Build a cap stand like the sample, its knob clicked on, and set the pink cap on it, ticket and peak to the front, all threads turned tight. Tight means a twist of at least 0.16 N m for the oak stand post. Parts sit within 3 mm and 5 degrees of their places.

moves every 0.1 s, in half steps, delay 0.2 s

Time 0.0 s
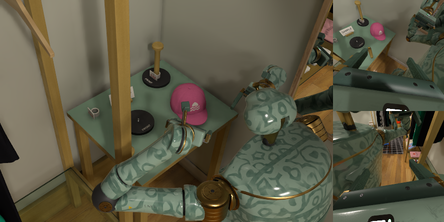C547 R588752483444524421417485554110e628811528 L537738456528560575593503463110e473755398

hold
B500499504
B500498515
B499496530
B499493544
R501498497 L501498497 B499491555
B499490564
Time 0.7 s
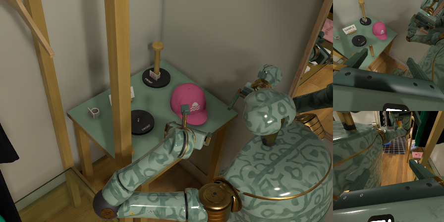C547 R585753482449524417414485548110e624811529 L535738452523560577595503469110e474755392

B499490571
B499489574
B499489573
B499489569
B499491563
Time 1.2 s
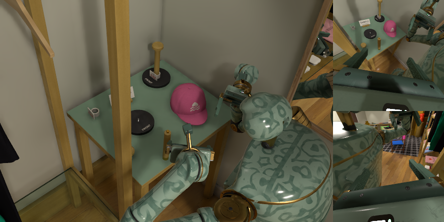C547 R574752476471524407405485525110e600811531 L533738434503560580600503494110e488755363

B499492553
B499494541
B500496527
B500498512
hold
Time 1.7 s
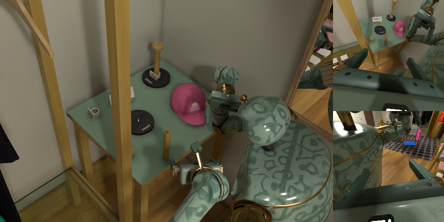C547 R566752469490524403401485506110e580811528 L535738420487560579599503513110e506755339

hold
hold
hold
hold
R499500498
R496500496504498500500
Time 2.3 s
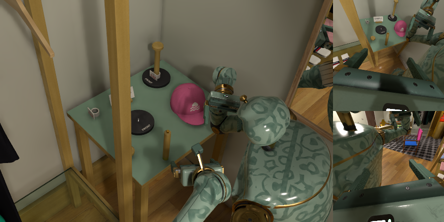C547 R566752469491524403401485505110e578811528 L535738419487560579599503514110e508755337

R490502489509496500500
R484504486514494497500
R477508480521492496500
R471514477525492496500
R462522474530492496500
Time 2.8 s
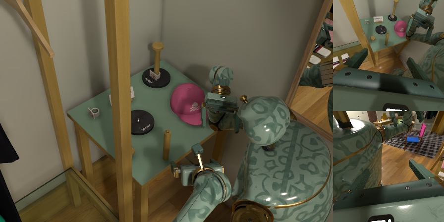C547 R563753466495532405401486500110e575807529 L535738419487560579599503514110e508755337

R456530475535494494500e473434531
R451538478541498493500e475424535
R444548486546502493500e478420531
R438558497548504494500e481418529
R435566512550508493500e487416529
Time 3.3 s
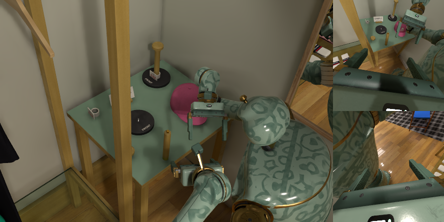C547 R551761460503560420401493491110e568792536 L535738420487560579599503514110e508755337

R433570531552514492500e494416528
R433568549553518494500e500416527
R435564568552520497500e505420524
R439558584547522497500e511424521
R446548594544522498500e513430518
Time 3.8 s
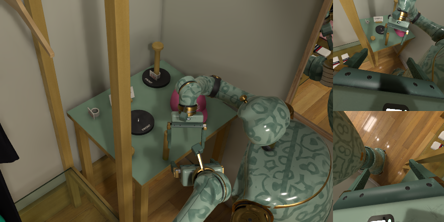C547 R534779467502589455400502500110e565770543 L535738419487560579599503514110e508755337

R452538597541522497500e513438513
R462528595537520497500e514446511
R473518585530518498500e517456512
R482512572522514500500e516464510
R488506553516510501500
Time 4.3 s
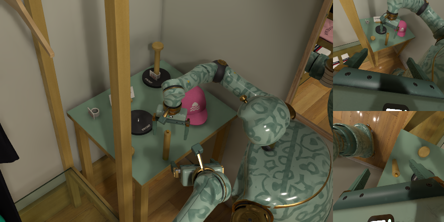C547 R521790491500599489402502519110e568753547 L535738419487560579599503514110e508755337

R494502532512506501500
hold
R501498502
hold
hold
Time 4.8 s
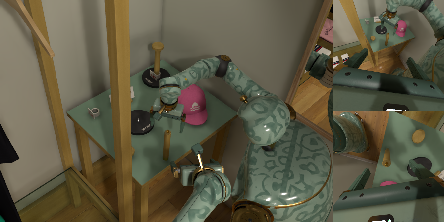C547 R518792501500600500403500526110e570747549 L535738419487560579599503514110e508755337

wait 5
R503516496499500498461
R504534496499500498460
R505544497500500500465
R504544498
R502544499
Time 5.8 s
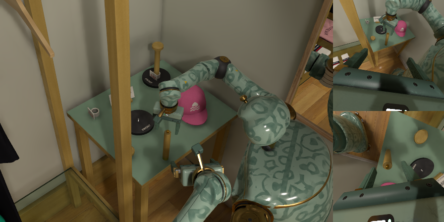C547 R519796500501600500403501526061e570750549 L535738419487560579599503514110e508755337

R500544500
R500542500
R501534502
R503520501
R502506499
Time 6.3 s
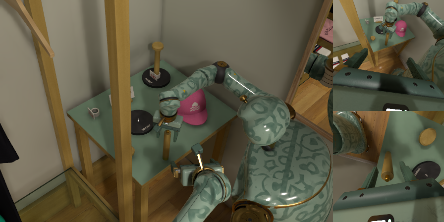C547 R519808500501600500403501526061e570756550 L535738420487560579599503514110e508755337

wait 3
R502500499
R504500498498498501461
hold
R503500501500500500500
hold
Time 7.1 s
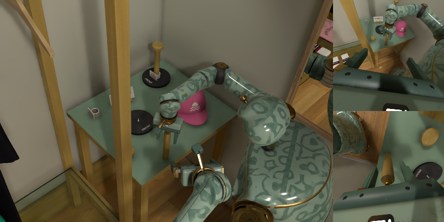C547 R519810500500600499403500526052e571758550 L535738419487560579599503514110e508755337

R500496500
R501480502
R498462505500498500500
R486456525500492500500
R469460549500484500500
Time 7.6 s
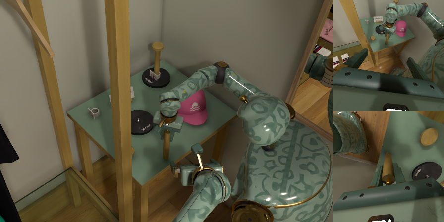C547 R519808500500600499403501525028e571757550 L535738420487560579599503514110e508755337

R452468571500478500500
R443472584500474500500
R441478592501472502500
R440482595501472502500
R438490596501472502500
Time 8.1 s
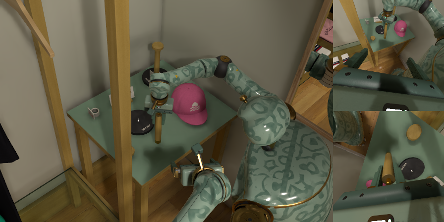C547 R508799517501600499400501508028e572749550 L535738420487560579599503514110e508755337

R439494593501472502500
R442500589501472502500
R446504580501474502500
R458508563503480501500
R472506543503486501500
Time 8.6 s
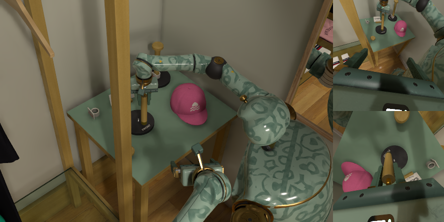C547 R492798541501600498402500482028e565746543 L535738420487560579599503515110e508755337

R487504522
R495500507
hold
hold
hold
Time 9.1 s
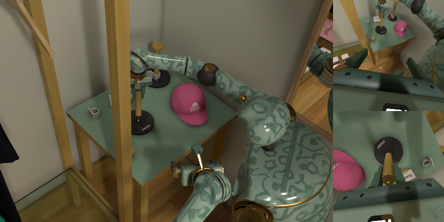C547 R486799549500600499403500474028e557747534 L535738420487560579599503514110e508755337

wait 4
R502500499
R502504499
R503508501
R503510501
R502510499
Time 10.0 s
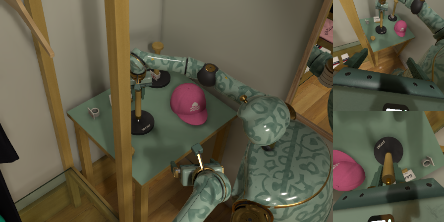C547 R486800549500600499403500474028e557748534 L535738420487560579599503514110e508755337

R502510499
R502510499
R502508499
R502508499
R502510499
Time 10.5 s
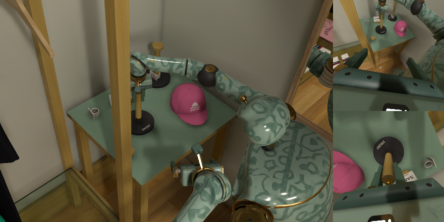C547 R486803549500600499403500474028e557749535 L535738420487560579599503514110e508755337

R502510499
R502508499
R500498500
hold
hold
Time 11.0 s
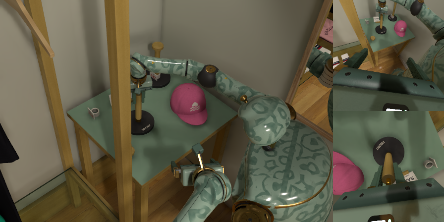C547 R487805549500600499403500474028e557750536 L535738419487560579599503514110e508755337

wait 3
R500498500500544500500
R500498500500588500500
R500498500500606500500
R502498499500606500500
R502498499499606498500
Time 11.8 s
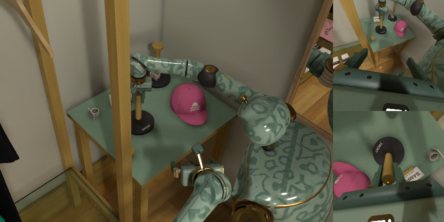C547 R486805549500600499400500504028e557751536 L535738420487560579599503514110e508755337

R502498499499604498500
R502498499499606498500
R502498499499606498500
R502498499499606498500
R504498498498606496500
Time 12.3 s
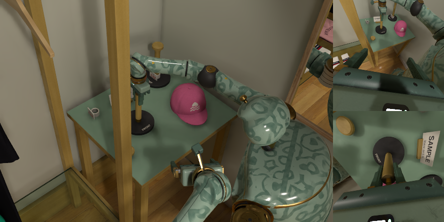C547 R486805549499600499448500585028e558752536 L535738420487560579599503514110e508755337

R504498498498606496500
R504498498499606498500
R504500498499604498500
R503500496499606498500
R503500496499606498500
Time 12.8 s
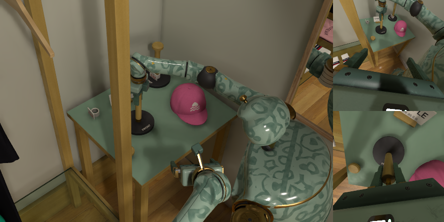C547 R486805549500600500541501591028e558752536 L535738420487560579599503514110e508755337

R503500496499606498500e499514498
R503500496499604498500
R503500496499606498500
R503500496499606498500
R503500496498606496500
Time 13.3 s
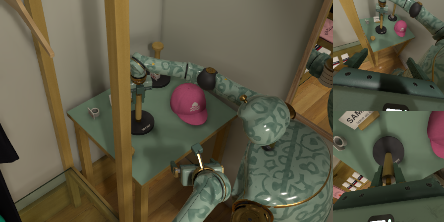C547 R486805550499600499598501518028e557755536 L535738420487560579599503514110e508755337

R503500496498606496500
R503500496498604496500
R503500496498604496500
R503500496498606496500
R503500496498606496500
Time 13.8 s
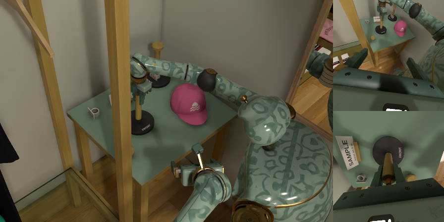C547 R486805550499600499570500429028e557756536 L535738420487560579599503514110e508755337

R501500497498606496500
R501502497498606496500
R501502497499598498514
R501502497499562498500
hold
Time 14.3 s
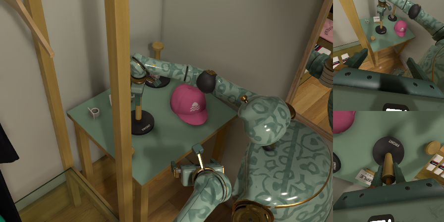C547 R486805550500600500480500402028e557758535 L535738419487560579599503514110e508755337

hold
R502498499500500500500
hold
hold
R502498499498454501500
R502498499498406501500
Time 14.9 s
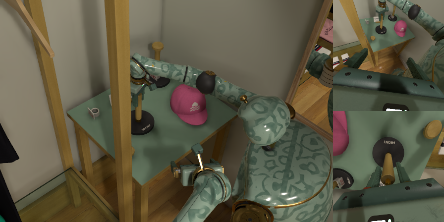C547 R486805549500600499454500411042e557758535 L535738419487560579599503514110e508755337

R500498500499388503500
R500498500499388503500
R501498502501386502500
R501498502501386502500
R502498499500386500500
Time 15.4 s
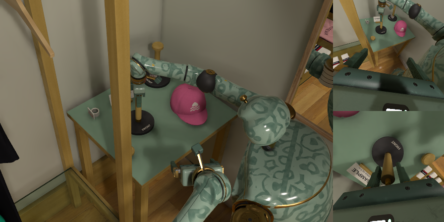C547 R486805549500600499526499404042e557757536 L535738420487560579599503514110e508755337

R502498499500388500500
R500498500498388501500
R501498502498388501500
R500498500499388503500
R500498500501386502500
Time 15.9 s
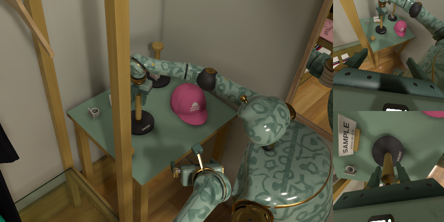C547 R486805549500600499597500475042e557755536 L535738419487560579599503514110e508755337

R501498502500386500500
R500498500500388500500
R502498499498388501500
R502498499498386501500
R501498502499386503500
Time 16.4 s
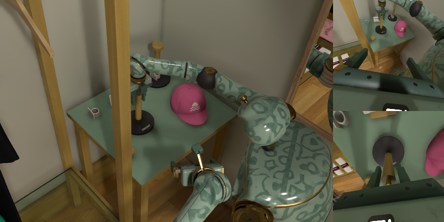C547 R486805549500600499571500571042e557753535 L535738419487560579599503514110e508755337

R500498500501388502500
R500498500500388500500
R500498500500386500500
R500498500498386501500
R502498499498386501500
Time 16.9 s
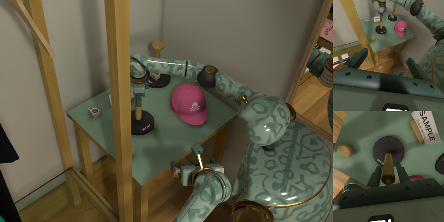C547 R486805549500600499475501597042e557751535 L535738420487560579599503514110e508755337

R502498499498386501500
R502498499500396500500
R500500500501434502500
hold
R503498501500496500500
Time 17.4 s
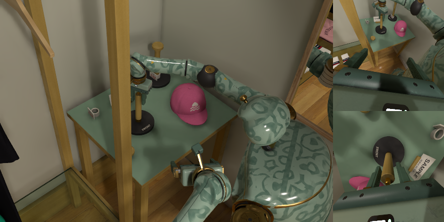C547 R486805549500600499404501529042e557750535 L535738420487560579599503514110e508755337

R503498501500500500480
hold
hold
hold
R500500500500508500500
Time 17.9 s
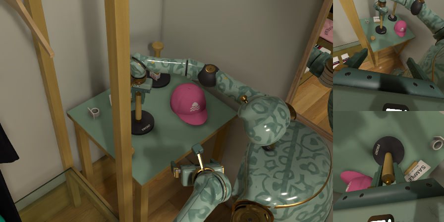C547 R487805549500600499402500518028e558750536 L535738419487560579599503514110e508755337

R500500500500546500500
R500500500500588500500
R500500500499610498500
R500500500499614498500e496512497
R500500500499614498500
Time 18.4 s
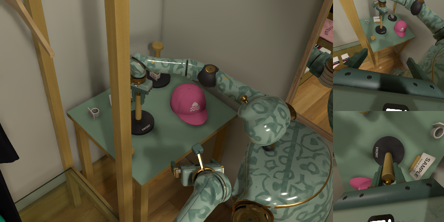C547 R487805549500600499413500548028e558750536 L535738419487560579599503514110e508755337

R500500500499614498500
R500500500499616498500
R500500500499616498500
R500500500499614498500
R500500500499614498500
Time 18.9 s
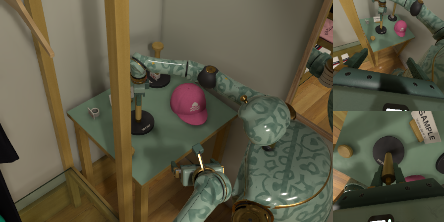C547 R487805549500600499497500600028e557752536 L535738419487560579599503514110e508755337

R498500501499614498500
R498500501500616500500
R501500502500616500500
R501502502499614498500
R501502502501614497500
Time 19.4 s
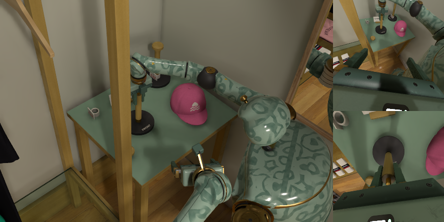C547 R486805549500600499585501553028e557753536 L535738419487560579599503514110e508755337

R500502500501614497500
R501502502501614497500
R501502502501616497500
R501502502501616497500
R503502501501614497500e496514496
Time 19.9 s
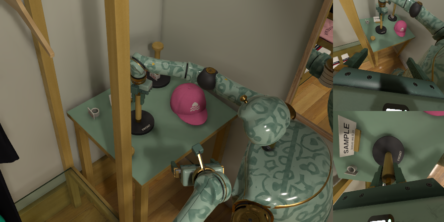C547 R486805549499600499588500453028e557754536 L535738419487560579599503514110e508755337

R503502501499614498500
R502502499499616498500
R502502499499616498500
R502502499499606498500
R502502499499566498500
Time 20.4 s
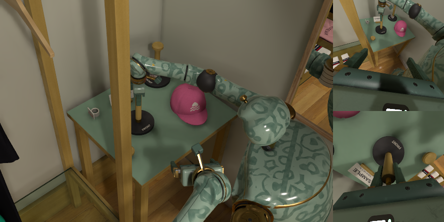C547 R486805550499600500503500400028e557757536 L535738419487560579599503514110e508755337

R502502499499524498500
hold
hold
R502502499497500499514
hold
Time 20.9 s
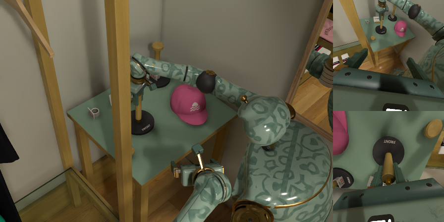C547 R486805550499600500454500411028e557758535 L535738419487560579599503514110e508755337

hold
hold
R502498499500474500500
R502498499501430502500
R500498500501398502500
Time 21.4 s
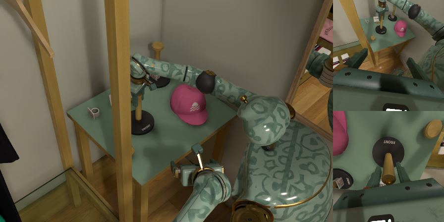C547 R486806550500600499454499411042e557758535 L535738419487560579599503514110e508755337

R502498499500388500500
R502498499498388501500
R500498500498388501500
R501498502499386503500
R500498500501386502500
